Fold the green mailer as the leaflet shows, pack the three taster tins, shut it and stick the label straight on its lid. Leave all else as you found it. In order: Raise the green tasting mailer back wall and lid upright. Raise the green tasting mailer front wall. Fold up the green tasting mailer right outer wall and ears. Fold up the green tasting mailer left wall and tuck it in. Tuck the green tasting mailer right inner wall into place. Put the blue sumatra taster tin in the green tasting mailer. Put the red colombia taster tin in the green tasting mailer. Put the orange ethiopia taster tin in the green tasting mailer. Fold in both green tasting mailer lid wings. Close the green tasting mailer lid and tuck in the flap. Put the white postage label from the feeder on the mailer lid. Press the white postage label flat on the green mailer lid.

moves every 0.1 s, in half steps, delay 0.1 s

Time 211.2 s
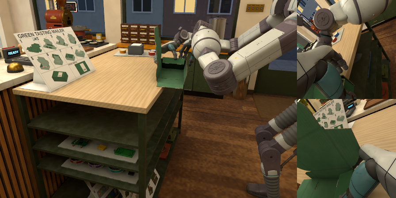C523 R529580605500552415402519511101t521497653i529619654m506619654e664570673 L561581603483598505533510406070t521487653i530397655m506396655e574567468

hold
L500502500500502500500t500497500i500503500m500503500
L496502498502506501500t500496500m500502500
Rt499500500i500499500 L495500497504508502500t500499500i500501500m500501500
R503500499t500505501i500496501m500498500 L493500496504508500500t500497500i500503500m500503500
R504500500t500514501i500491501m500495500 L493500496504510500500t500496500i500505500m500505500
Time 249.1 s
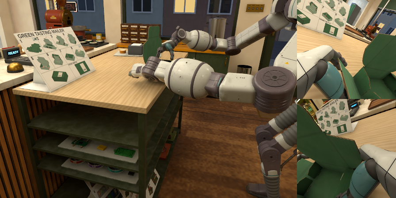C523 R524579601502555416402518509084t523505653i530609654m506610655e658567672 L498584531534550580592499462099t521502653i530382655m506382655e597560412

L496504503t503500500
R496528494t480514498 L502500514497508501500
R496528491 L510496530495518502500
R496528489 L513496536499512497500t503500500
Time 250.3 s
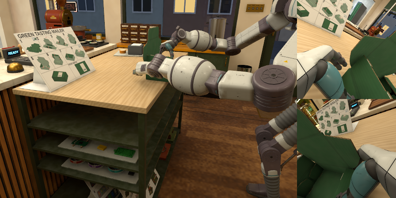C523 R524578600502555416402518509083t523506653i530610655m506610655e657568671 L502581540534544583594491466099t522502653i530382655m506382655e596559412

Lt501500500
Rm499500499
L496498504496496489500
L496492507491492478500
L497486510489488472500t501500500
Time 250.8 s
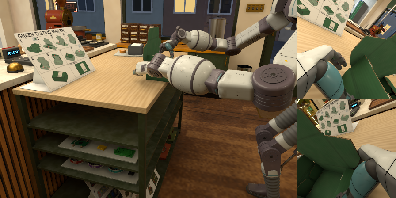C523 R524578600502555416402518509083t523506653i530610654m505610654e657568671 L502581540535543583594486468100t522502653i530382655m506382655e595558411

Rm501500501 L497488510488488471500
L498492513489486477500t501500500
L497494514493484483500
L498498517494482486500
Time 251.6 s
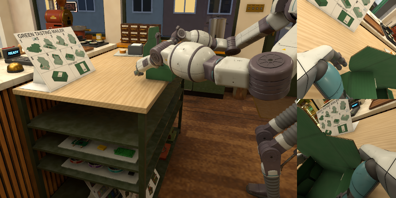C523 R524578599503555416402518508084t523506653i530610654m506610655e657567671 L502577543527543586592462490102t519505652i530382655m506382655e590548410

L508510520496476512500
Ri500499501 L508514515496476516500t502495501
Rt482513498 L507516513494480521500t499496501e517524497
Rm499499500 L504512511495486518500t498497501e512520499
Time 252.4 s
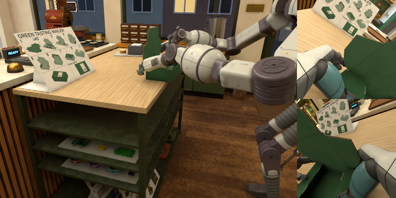C523 R524578600502555416402517509083t523506653i530610655m505610654e657568671 L504579547504549587597476509098t525500654i530382655m506382655e593552408

Lt495500500
Lt495500499
Lt494501499
Rm501499500 L496506500500498500500t496501499i500501500m500502500
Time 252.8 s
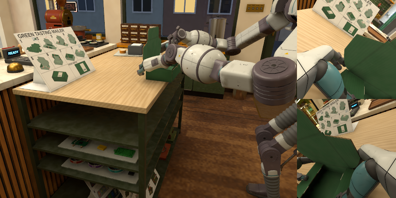C523 R524578600502555416402517509083t523506653i530610655m505610654e657568671 L504579547504549587596475510097t523500654i530382655m506382655e594552408

Rt482512498 L495508497500488496500t498498500i500505500m500505500
Ri500499499 L494510495500476491500t499497500
L492512494501468489500t499497500i500501500m500501500
Rm500499501 L491510495501466489500t499490501i499504501m500502500
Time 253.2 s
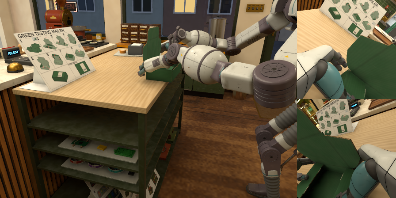C523 R524578600502555416402517509083t523506653i530610654m506610654e657568671 L503579546496548587594471520093t522500653i530386655m506387655e595554409

Rt482511498 L491510495499466488500t499483501i499508501m500504500
L495510497499468488500t500482501i500510501m500505500e500528522
L503508495496472489500t500477499i500513500m500507500e498520517
Ri500499501 L513506496496476489500t500476497i500514499m500509499e499514515
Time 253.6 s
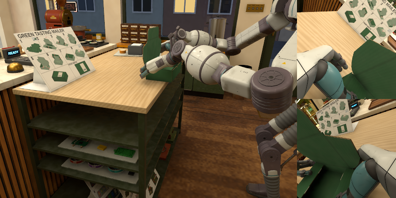C523 R524578600502555416402517509083t523506653i530610654m506610655e657568671 L502580545480549585584464540075t524487654i530395656m506391655e596561413

L519504494494478490500t499480497i500512498m500510499
L518504496493482492500t497512499i500494499m500501500
Rm499499499 L513504497490496497500t495520500
L505500503488512501500t493516500i500497500m500503500
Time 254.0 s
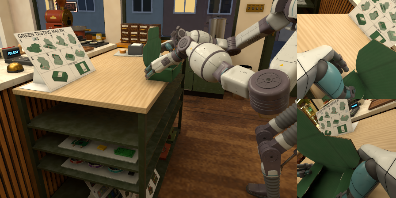C523 R524578600502555416402517509083t524506653i530609655m506610655e658568671 L506580544472553580576461552058t525478653i530402654m506398654e596563415

L502498505488518501500t495509499i501500500m500502500
L504498506491518500500t497499500i500501500m500501500
L506500505494518499500t500497500i500501500m500499500
L505500503494518499500t501491500i500503500m500501500
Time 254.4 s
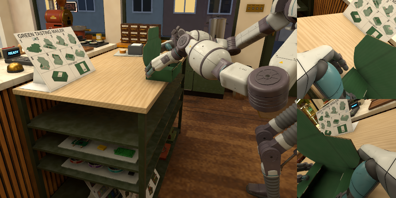C523 R524578600502555416402517509083t524506653i530609655m505609654e657568671 L508579545481558579582465546071t521490653i530399654m506399654e594561415

Rm501500500 L502502501494514499500t501484500i500508500m500505500
L501502503494508499500t500484499i500509499
L503504508492496503500t499493500i500504500m500502500
Ri499500500 L505508512488482505500t498497500i500504500m500503500e485514530
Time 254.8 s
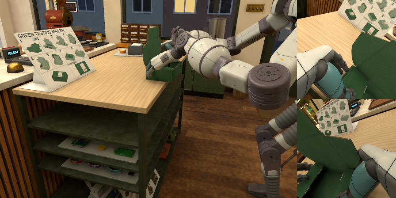C523 R524578600502555416402517509083t523506653i530609655m506610654e657568671 L510579545487561578585466541051t523476653i530406654m506403654e593558413

L506514514483472507500t498498500i500503500m500504500e482524545
Rm500500501 L504516513482468509500i500504500e479528554
L503518513483472507500t499497500i500504500m500503500
Ri501500499 L501522512482478504500t499496500i500504500m500503500
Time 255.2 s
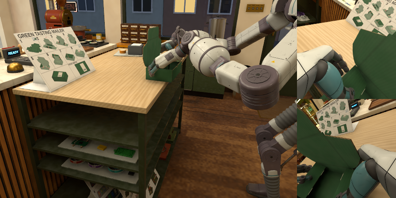C523 R524578600502555416402517509083t524506653i529610655m506610655e657568671 L511580546470568567577476559048t523475653i530408654m506407654e590561421

L498522508482480504500i500505500
Rm500500499 L496526507483482503500m500502500
L490526502489498499500t499497499
L487524495496514498500
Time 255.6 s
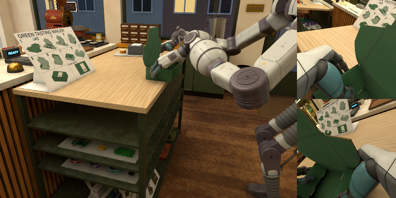C523 R524578600502555416402517509083t524506653i530610654m506610655e657568671 L511584547461573555570484570043t523473653i530410655m506410654e587565430

Rt481511498i500500501 L488522492496514504500t499495499i500505499m500503500
L495522493490506511500t499493499i500505499
Rt481510498 L499520497487502513500i500504499e500500500
L499518497487500513500t499493499i500505499m500503499
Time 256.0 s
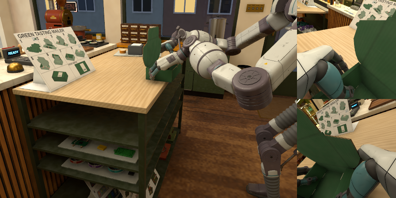C523 R524578600502555416402517509084t524506653i530610655m506610654e658568671 L510587545462575555575491565036t523470652i530414654m506413654e588565427

L498516495488500514500t498493499i500505499
L500514496489500512500t498493499i500505499m500503499
L499512497494498508500t498492499i500505500m500503500
L496512498496496503500t496491498i500505499
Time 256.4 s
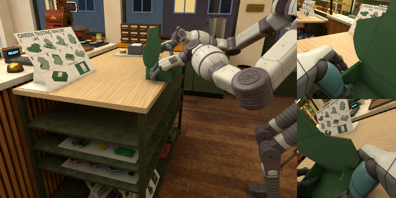C523 R524578600502555416402517509084t524506653i530610655m506610654e657568671 L510588545455575549576503565030t525467652i530417653m506415653e588565427

Lt496490498i500507499m500503500
L493510496502498496500t496489497i500508498m500503499
L493508496504500493500t496488497i499509498
L493508496506500492500t496487497i499510498m500503500
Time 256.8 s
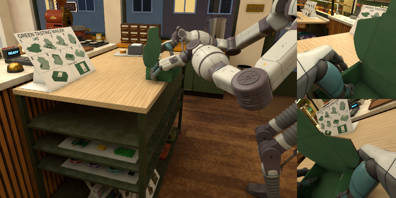C523 R524579599502555416402517509084t524506653i530610655m506610654e657568671 L511588545455575549574501567027t525466652i530418654m506419653e588566428

L493506496506500492500t496486497m500502500
Rt480510498 L493506496506500492500t497484496i500511497m500502500
L492506498506500492500t498483496i500512497m500503500
L492504498506500492500t498482495i500513496m500503499
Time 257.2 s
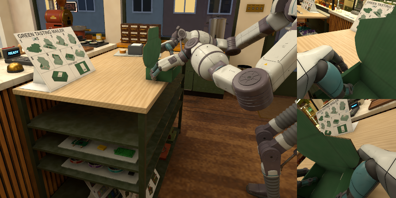C523 R524579599502555416402517509084t524506653i530610655m506610654e657568671 L510588544459575552574494567024t523465652i530419654m506422653e589566427

L495504497506500492500t499481495i500513497e497490492
L495504497505502491500t499479494i500515496m500503499
L495502497506502492500t500478494
L494502499506502492500t500477493i499516495m500503500
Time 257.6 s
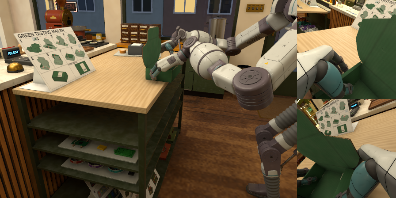C523 R524579599502555416402517509084t524506653i530610655m506610654e657568671 L510587544462574555574488567021t523464653i530420654m506425652e588565426

L494502499506502492500t500476492i499517495
Lt501475492i499518495m500504499
L496502498502502496500
Lt502474491i500518494m500505498
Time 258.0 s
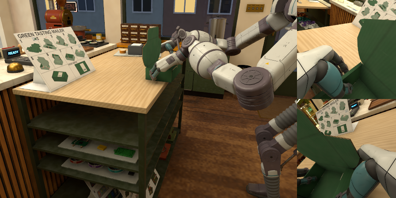C523 R524579599502555416402517509084t524506653i530610655m506610654e657568671 L510587544465574558573483566019t521463653i530421654m506426652e588564426

Rt479510498 L497504501
Lt503475492i500519494m500505498
hold
hold
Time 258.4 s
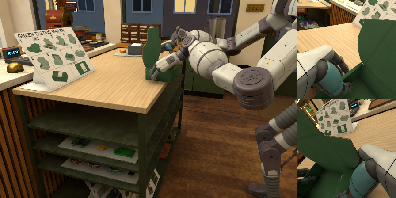C523 R524579599502555416402517509084t524506654i530610655m506610654e657568671 L510587544465574557573483566016t521460652i531421654m506426652e588564426

hold
hold
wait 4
Rt479509497 Lt504478492i498520493m500505498
hold
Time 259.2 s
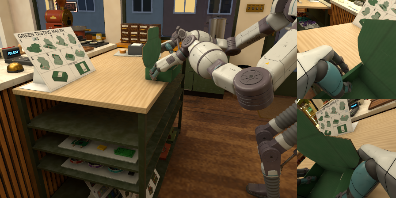C523 R524579599502555416402517509084t524506654i530610655m506610654e658568671 L510587544465574557573483567015t521459652i531421654m506426652e588564426

hold
hold
hold
hold
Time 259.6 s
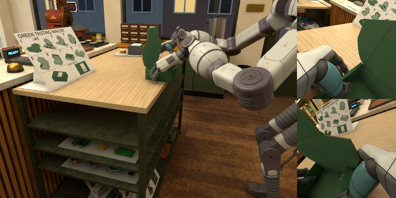C523 R524579599502555416402517509084t524505653i530610655m506610654e658568671 L510587544465574557573483567014t522459652i529422654m505427652e588564426

Rt478510498
L497506501
hold
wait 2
L495504502506502492500
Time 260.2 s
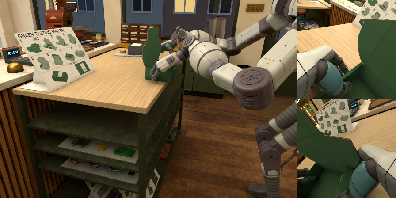C523 R524579599502555416402517509084t524506654i530610655m506610654e658568671 L510587544464574557573483567014t522458652i529422654m505427652e588564426

L493504501512502486500
L491504500515504483500t504482494i500517494m501505498
Rt478510497 L492504498515504483500t504486496i500514496m501504499
Lt504483495i500515495m501506498
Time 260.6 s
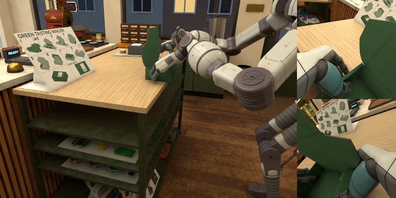C523 R524579599502555416402517510084t524506654i530610655m506610654e658568671 L509587544469572561571475566015t522459652i529422654m506425652e589564425

Lt503480494i500517495m500507498
Lt503477492m500508497
Lt503478493i500517494
hold
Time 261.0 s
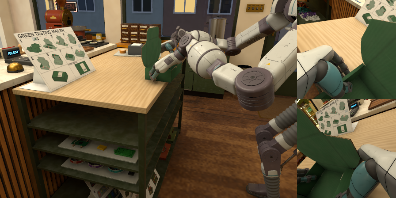C523 R524579599501555416402517510084t524505653i530610655m506610654e658568671 L509587544469572562570473566015t523459652i530423654m506425652e589565425

hold
L497502501506508492500
L497502501501508498500t502485496i499513496m500505498
L501506503492508507500t502490498i499510498m500503499
L504508504485508517500t501494499i499508498m500502499
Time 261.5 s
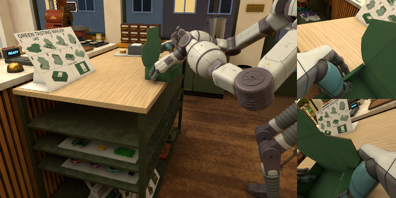C523 R524579599502555416402517510084t524505653i530610655m506610654e658568671 L509587544469572561570474566014t523459652i531423654m506425652e589565425

L505512507480506521500t500497499i499506498e498500504
Rt478511498 L504514509478504525500t499499500i499506498e496502507
L504516509478504527500t498499500i500505499m500497502
L504516509479504523500t497500500m500496502
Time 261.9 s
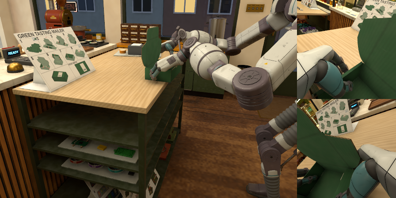C523 R524579599502555416402517510084t524505653i530610655m506610654e658568671 L509588544459575552574494567013t525458652i530422654m506427651e588565427

L503514508482502518500i500505499
L501512507487502512500t498500500i500505499
Lt498500500
hold
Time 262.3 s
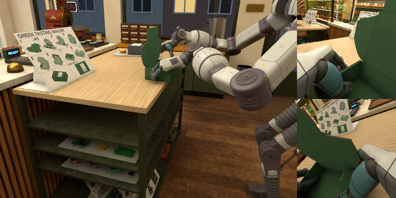C523 R524579599502555416402517509084t524506654i530610655m506610654e657568671 L510589544449574543574513566017t524459652i530420655m506424653e588566429

Rt477511497 Lt498500500
Ri500499500
Lt499498499i500508498
L498508504t500490497i499513496m500503499
L496508503t501480494i499519494m500506498
L496508503t501478493i499521493m500507498
Ri500499499 Li500521493
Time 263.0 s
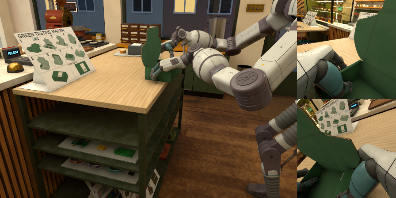C523 R524579599502555416402517509084t524506654i530610655m506610654e658568671 L510589544448574543574514566015t524459652i530421655m506426653e588566429

L498506504503500495500i500521493m500504499
Rt477510497 L498504504506500492500i500522492
L496504503507502490500t500483494
L498502504507502490500t500482494m500502500
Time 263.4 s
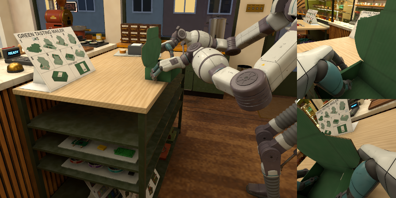C523 R524579599502555416402518509084t524506654i530610654m506610654e657568671 L510589544450574544574510567006t524454651i530423654m506432651e588567429

Ri499499501 L498502504507502490500e497490492
L497500505510502489500t501481493i499523492m501502499
L497500505510504489500
L497500505507504490500
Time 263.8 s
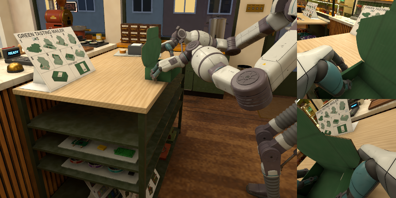C523 R524579599502555416402518509084t524505653i529610655m506610654e657568671 L510589544454575548574502567006t523454652i530424654m506432652e588565428

L500500504505504494500
Ri501500500 L500500504503504495500i499522492m500505498
Rt478512497
L500500504
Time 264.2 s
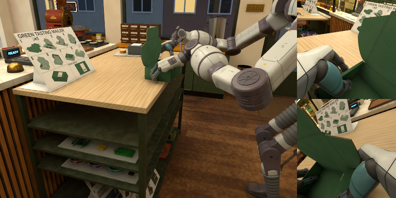C523 R524579599502555416402518510084t524505653i529609655m506610654e658568671 L509589544456575550573498568007t523454652i531424655m506431652e588566428

hold
L500502504499506502500
L502506505494506508500
L503510504487506512500
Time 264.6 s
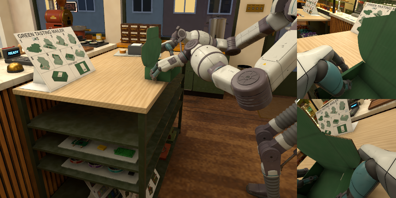C523 R524579599502555416402518509085t524505653i530610655m506610654e658568671 L509589544455575549574500568006t523454652i531424655m506431652e588566428

Ri500499500 L504510504486504515500
Rt477513497 L504512506485504517500
L502512505488504514500
L500512504491504509500e498498499
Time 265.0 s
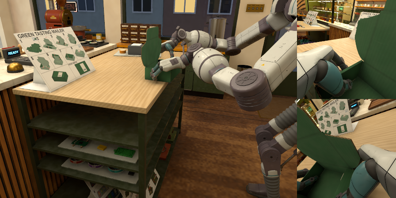C523 R524579599502555416402518509084t524505653i530610655m506610654e658568671 L510589544447574542573515566005t525454652i531423655m506434651e588567429

hold
hold
Lt498482493i498524491m500501500
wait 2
L496512507488498496500
